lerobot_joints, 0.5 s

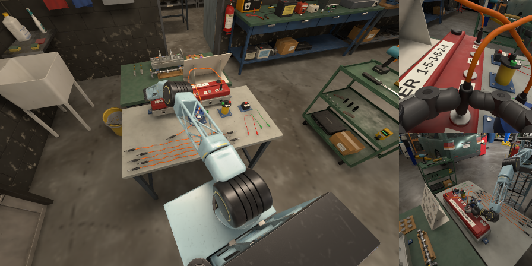R joints 1 82 19 48 -91 96 -147, 923 -174 182, -5 -97 -24, -99 2 14, 8, tips 0 -18 157, 30 94 176, 0 13 159, -30 101 174. Torso joints 632. Base. Camera 4 170 974, 53 -27 -81, -45 -89 0
{"j1.pos": 1.3, "j2.pos": 82.5, "j3.pos": 18.6, "j4.pos": 48.1, "j5.pos": -90.8, "j6.pos": 96.2, "j7.pos": -146.8, "grip.pos": 5, "thumb_x.pos": 0.0, "thumb_y.pos": -17.9, "thumb_z.pos": 157.4, "index_x.pos": 30.3, "index_y.pos": 94.1, "index_z.pos": 175.8, "middle_x.pos": 0.0, "middle_y.pos": 13.3, "middle_z.pos": 159.1, "ring_x.pos": -30.3, "ring_y.pos": 101.5, "ring_z.pos": 174.3, "t1.pos": 632.4, "forward.pos": 0.0, "left.pos": 0.0, "turn_left.pos": 0.0}

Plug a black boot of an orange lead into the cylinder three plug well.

{"j1.pos": 1.0, "j2.pos": 83.9, "j3.pos": 18.1, "j4.pos": 47.1, "j5.pos": -91.0, "j6.pos": 95.8, "j7.pos": -147.2, "grip.pos": 0, "thumb_x.pos": 0.0, "thumb_y.pos": 2.2, "thumb_z.pos": 144.4, "index_x.pos": 30.3, "index_y.pos": 94.1, "index_z.pos": 175.8, "middle_x.pos": 0.0, "middle_y.pos": -17.6, "middle_z.pos": 138.1, "ring_x.pos": -30.3, "ring_y.pos": 108.1, "ring_z.pos": 169.8, "t1.pos": 631.7, "forward.pos": 0.0, "left.pos": 0.0, "turn_left.pos": 0.0}
